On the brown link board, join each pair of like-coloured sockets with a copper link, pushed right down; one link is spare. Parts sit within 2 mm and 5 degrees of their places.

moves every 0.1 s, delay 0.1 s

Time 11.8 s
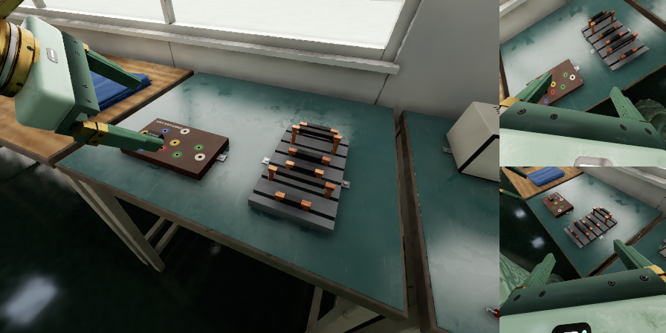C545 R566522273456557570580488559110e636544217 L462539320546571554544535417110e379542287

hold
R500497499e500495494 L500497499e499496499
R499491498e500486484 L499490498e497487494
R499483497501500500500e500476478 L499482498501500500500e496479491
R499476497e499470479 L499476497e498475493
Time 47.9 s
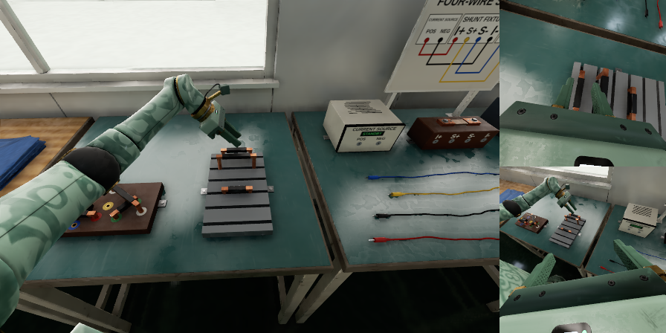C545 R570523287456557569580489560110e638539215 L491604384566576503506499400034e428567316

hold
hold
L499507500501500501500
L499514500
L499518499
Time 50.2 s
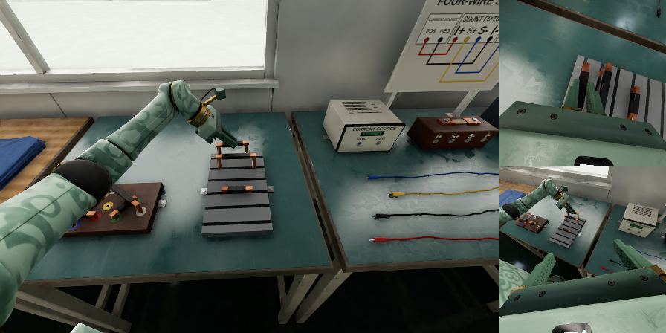C545 R570523287456557569579489560110e638539214 L482604380563576515523501403015e416574308

L453493476500484500500e452512466
L452494476500483500500
L452495477499482500500
L452496477499482499500
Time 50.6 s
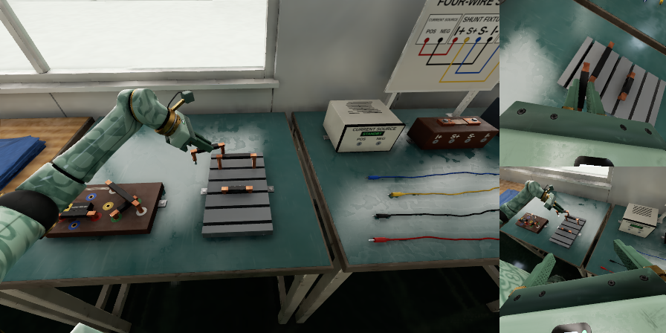C545 R570523287456557569579489560110e638539214 L465601371558576530544501410015e396577293

L451496476500482499500
L451495476500481500500e464492457
L451495476499482500500e470491457
L451496476499482500500e475492456
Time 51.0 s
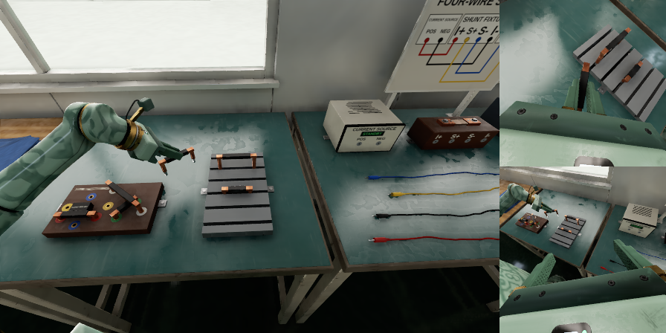C545 R570523287456557569579489560110e638539214 L442599360547576546569500428015e381574274

L451495476500482500500e481496455
L451496476500481500500e489503455
L450496476500481500500e495507456
L449496476499481501500e500510458
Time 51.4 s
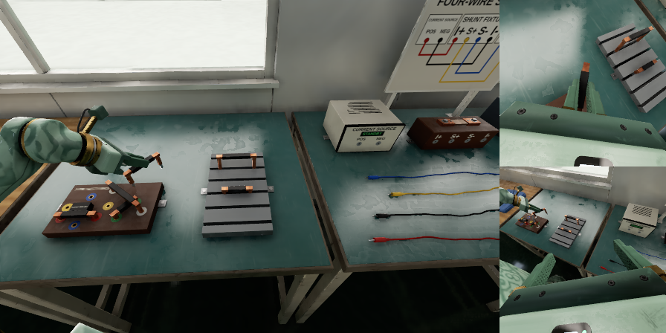C545 R570523287456557569579489560110e638539214 L424597350535575556585500447015e375575254

L449496476499481501500e503510460
L449496476500481500500
L450499476500481500500
L453504477499481500500
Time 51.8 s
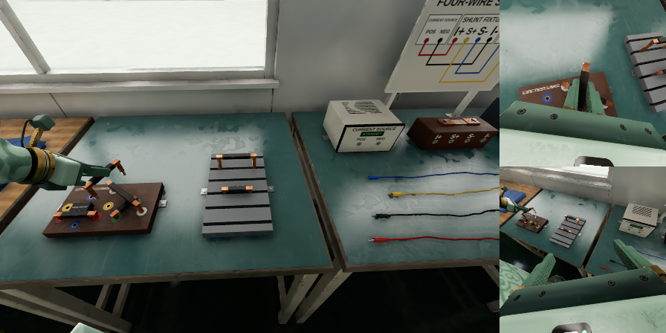C545 R570523287456557569579489560110e638539214 L400595339517575564597500475015e378579238

L461513481499481500500
L470521486500481500500
L481524492500484500500
L490523496500489500500
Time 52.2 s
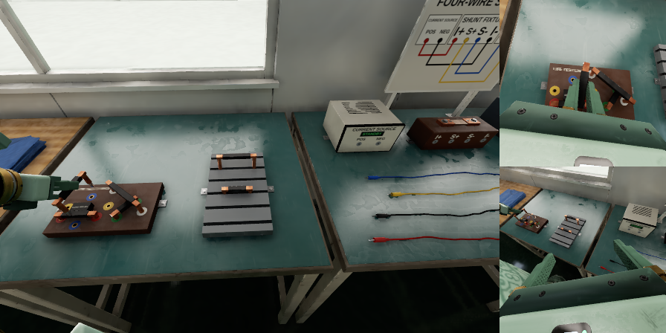C545 R570523287456557569579489560110e638539214 L388601333501575566600500498015e383584228

L496515498500494500500
hold
hold
hold
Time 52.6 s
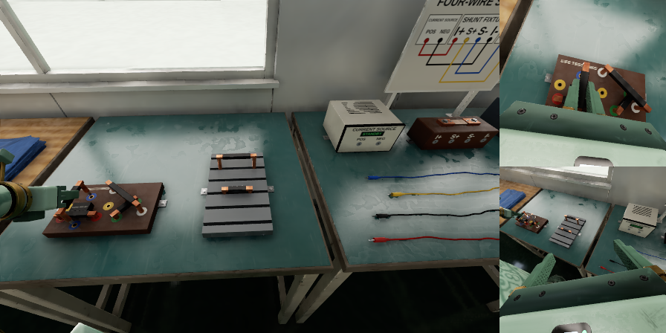C545 R570523287456557569580489560110e638539214 L387606332496575566600500505015e385586227

L499503500499499500500
L499507500
L499508500499499501500
L500509499
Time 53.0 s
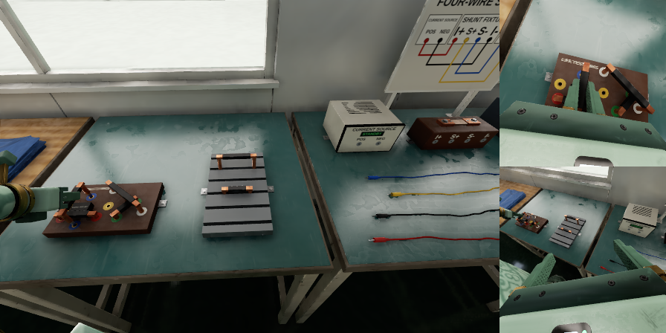C545 R570523287456557569579489560110e638539214 L386609332495576565600501507015e385587227

L500511499
L500512500
L500506500
hold
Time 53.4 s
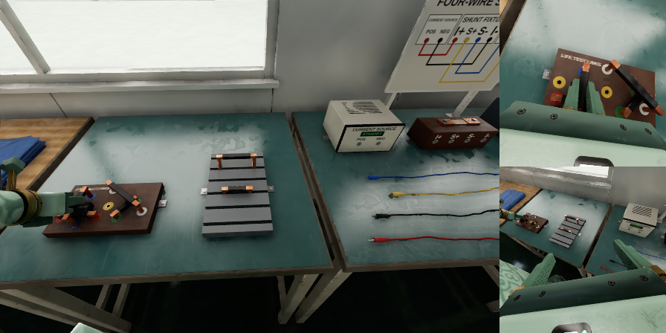C545 R570523287456557569580489560110e638539215 L386613332495576565600501507015e387588227

hold
hold
L500501500500500500510
hold
hold
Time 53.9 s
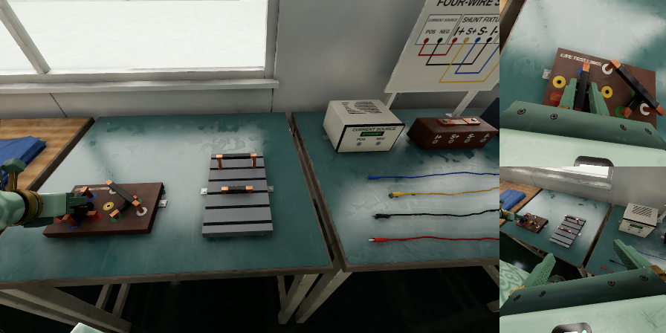C545 R570523287456557569580489560110e638539214 L386613332495576565600501507025e387588227

hold
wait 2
L500490499500501500503
L502480500500503500509
L510480503500509500500
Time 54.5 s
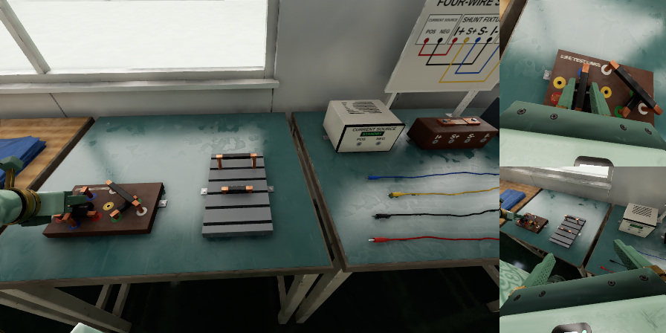C545 R570523287456557569580489560110e638539215 L387608332497576565600501503034e385586227

L521485508500514500500
L534489513500517500500
L544492517500517500500
L547494518500517500500
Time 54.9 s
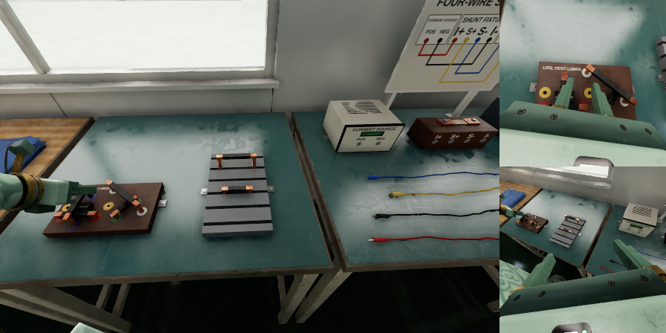C545 R570523287456557569580489560110e638539214 L400604338511576564598501482034e380583235

L548495518500517500500e494496534
L546495517500518500500
L546495517500519499500
L546495517500519499500
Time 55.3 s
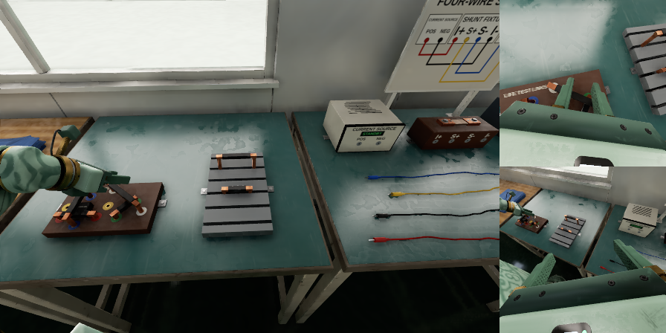C545 R570523287456557569580489560110e638539215 L420602345527577558590501457034e377579250

L546495517500519500500
L545496516500518500500
L545496516500518499500e510496540
L545495516500519499500e516502539
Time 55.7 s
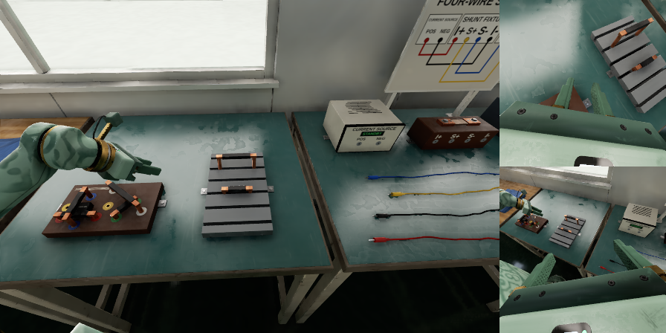C545 R570523287456557569580488559110e638539215 L440601353541577548575501434034e378575268

L545495516501519499500
L545495516501518499500
L546495516500519499500
L546495516500519499500
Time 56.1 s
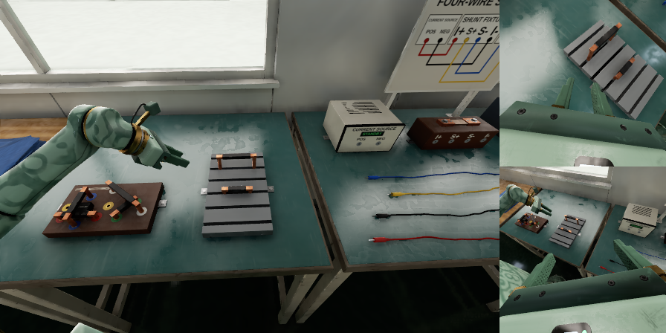C545 R570523287456557569580488559110e638539215 L459599360553577535555500416034e388576285

L546495516500518499500
L547495516500517500500
L548495516501517500500
L546497516501517500500e544496532
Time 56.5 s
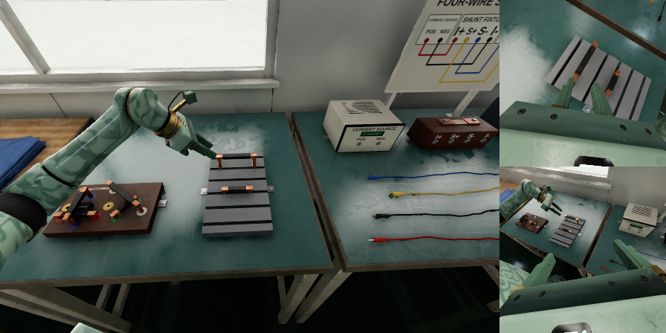C545 R570523287456557569580488559110e638539214 L481598368561577518528500404034e404575301

L541500514500517499500
L530504509500516499500
L516506504501513500500
L507504501501508500500
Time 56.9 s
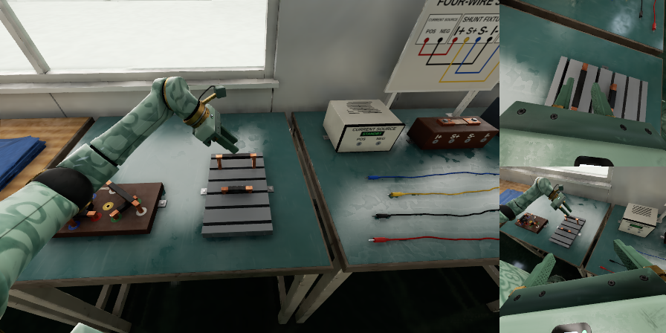C545 R570523287456557569580489560110e638539214 L491600372564577505508500400034e417572310

hold
hold
hold
L500511500
L501521500
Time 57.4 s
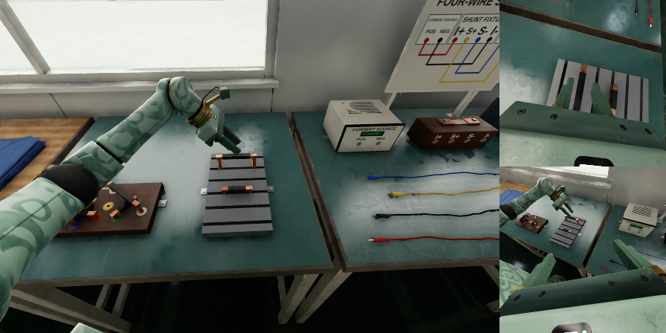C545 R570523287456557569580489560110e638539214 L492600372564577504506500400034e418573310

L501521500
L500514500
L500508499
hold
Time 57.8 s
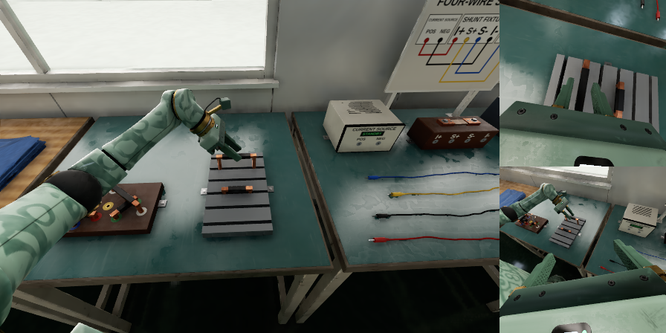C545 R570523287456557569580489560110e638539214 L492609372564577504506500400034e419575309

hold
L500499500500500500466
hold
hold
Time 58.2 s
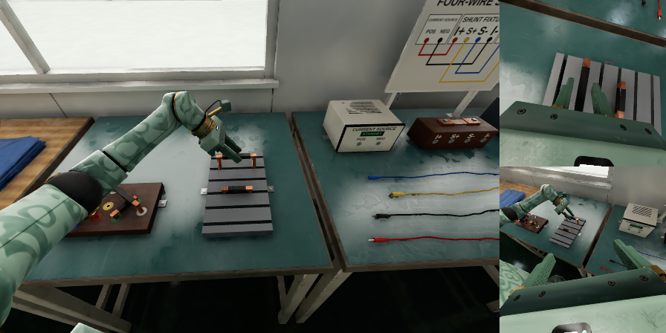C545 R570523287456557569580489560110e638539214 L492609372564577504506500400015e419575309

hold
hold
hold
L499488500
L496478498
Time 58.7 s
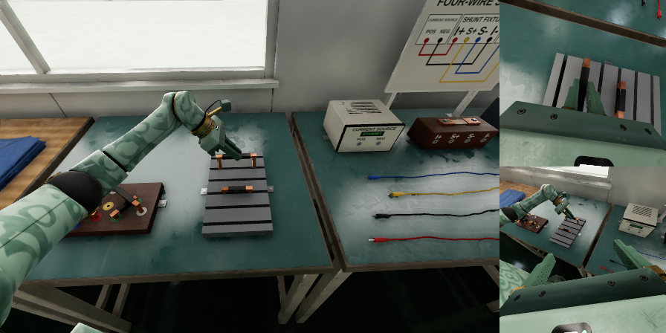C545 R570523287456557569580489560110e638539214 L492607372564577504506500400015e419575309

L482475493
L466480486
L455485482e462498482
L451490481
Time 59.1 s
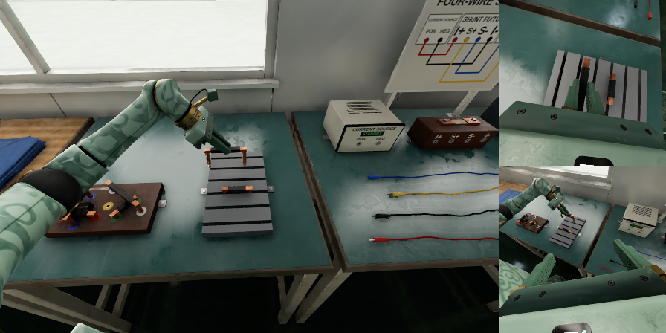C545 R570523287456557569579489560110e638539214 L477598366564577505506501400015e407572305

L451493481
L451494481
L450494480
L450494480
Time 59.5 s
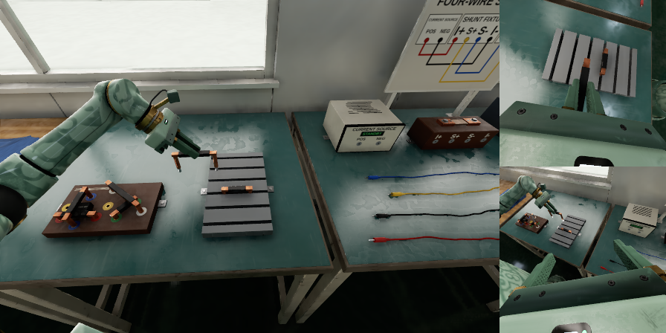C545 R570523287456557569579489560110e638539214 L459596359564577504506501400015e391568294

L450494480
L450494481499500499500e470482470
L450494481
L450494481
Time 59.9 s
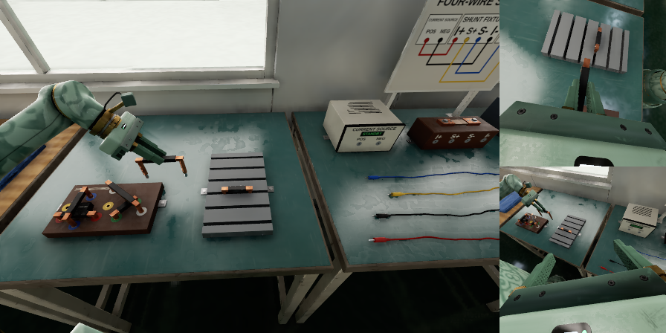C545 R570523287456557569579489560110e638539214 L437594351565576504507500400015e377560281

L455494482
L461494484e484473478
L463495485e490489481
L460495484500501500500e493503479
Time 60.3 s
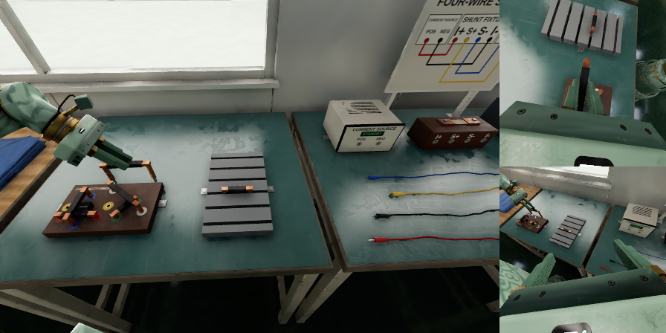C545 R570523287456557569579489560110e638539214 L417592343564576504506500400015e370550271

L455495483
L452496482500500500500
L453500482
L458511483
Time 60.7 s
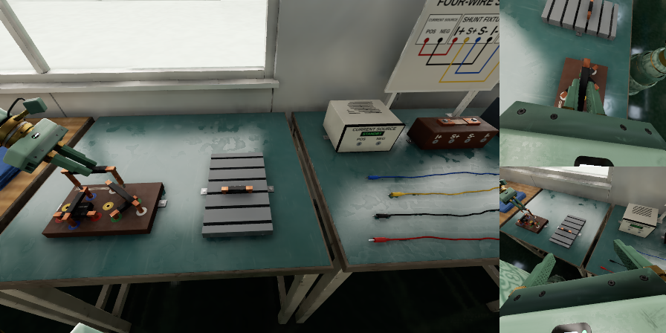C545 R570523287456557569579489560110e638539215 L398591336565576505507501400015e369555262

L466522487
L479525492
L491521497
L498512499
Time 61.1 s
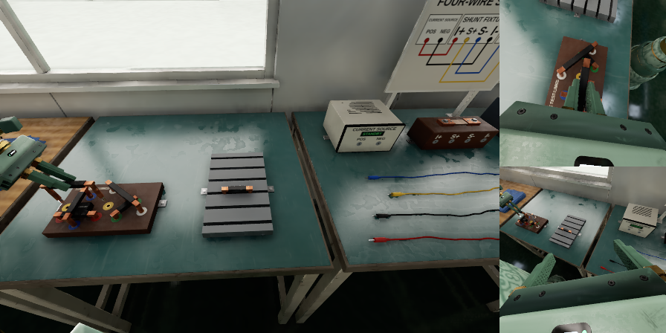C545 R570523287456557569579489560110e638539215 L391600333565576504506500400015e369556260

hold
hold
hold
L500502500
L500505500500499501500
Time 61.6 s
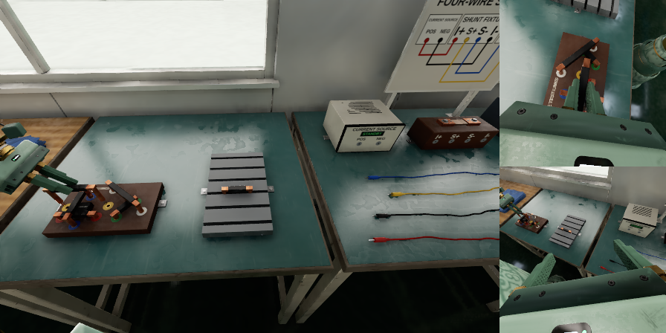C545 R570523287456557569579489560110e638539215 L390601333564576504506500400015e369557260

L500506500
L500507499
L500508500
L500508500
